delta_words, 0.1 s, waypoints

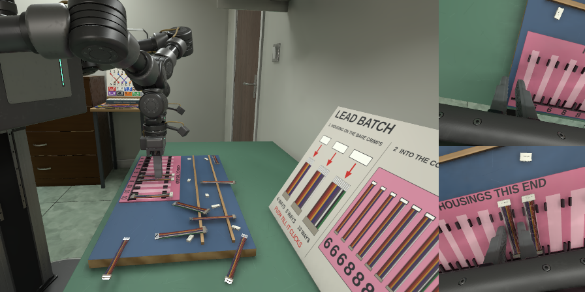R -179 304 736, 2 100 0, 14 0 -99, 19. L -219 278 932, 0 100 0, 13 0 -99, 13. Camera 339, 1 28 96, 100 -2 0

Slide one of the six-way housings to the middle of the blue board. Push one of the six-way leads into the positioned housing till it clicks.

R right 1 away 1 tipleft 1 L right 0 tipaway 0
